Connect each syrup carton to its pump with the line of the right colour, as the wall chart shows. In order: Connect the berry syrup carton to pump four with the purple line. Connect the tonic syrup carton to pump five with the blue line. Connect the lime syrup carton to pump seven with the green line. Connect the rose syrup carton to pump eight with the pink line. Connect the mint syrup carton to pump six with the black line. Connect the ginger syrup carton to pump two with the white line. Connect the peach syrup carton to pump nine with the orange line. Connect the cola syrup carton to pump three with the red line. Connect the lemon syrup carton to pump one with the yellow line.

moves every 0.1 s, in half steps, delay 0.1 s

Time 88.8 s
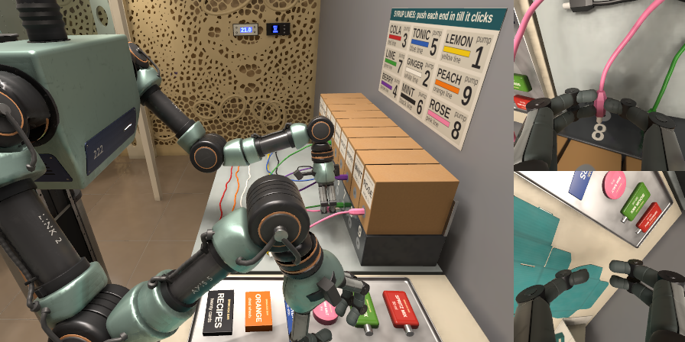C528 R529605324540592498578467553025t500478630i512520631m488521631e441599321 L548630428509597476507523597008t500514630i512489631m488489631e465588450

L510532499521498500500
L504512502510498499500
hold
hold
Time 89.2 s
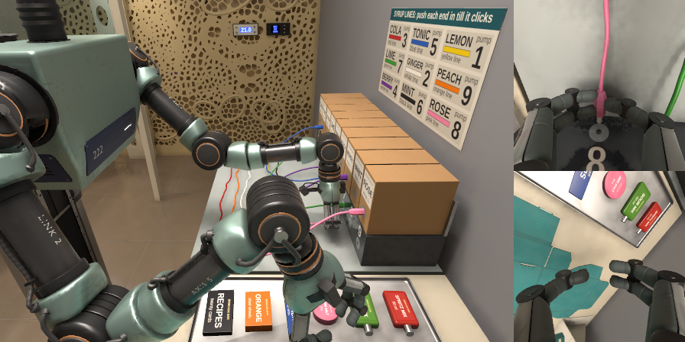C528 R529606324540592498578467553025t500478630i512520631m488521631e441599321 L550639428507599491507509599008t500514630i512489631m488489631e467585445

hold
hold
hold
hold
hold
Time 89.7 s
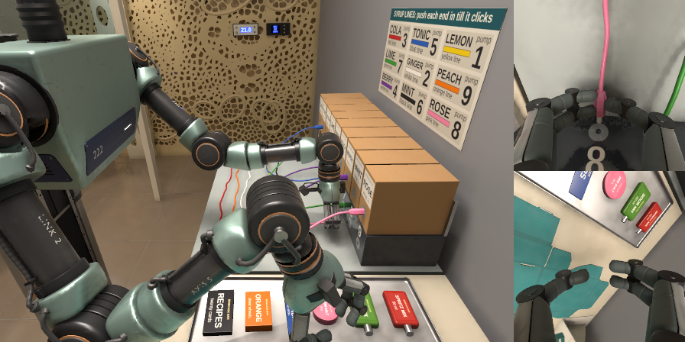C528 R529606324540592498578467553025t500478630i512520631m488521631e441599321 L550639428507599490506509599008t500514630i512489631m488489631e467585445

hold
L498500504
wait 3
L510496499501498503500
L520494497502498505500
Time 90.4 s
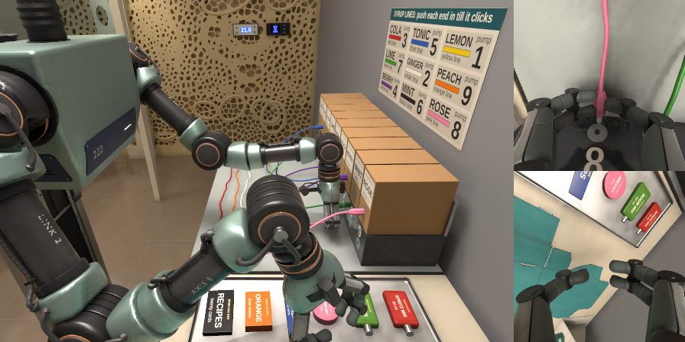C528 R529605324540592498578467553025t500478630i512520631m488521631e441599321 L551639428507599491506509599008t500514630i512489631m488489631e468584446

L522494498
L516496500
L512496502m500515493
L511496501
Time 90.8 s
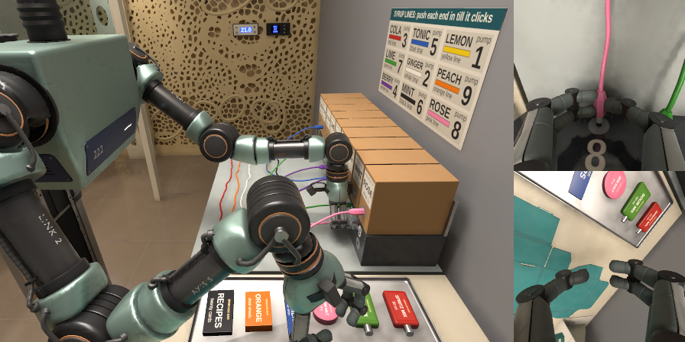C528 R529606324540592498578467553025t500478630i512520631m488521631e441599321 L555639428505600491505508600008t500514630i512489631m488489631e474578446

L511496501499498497500
L509498500498498495500
hold
hold
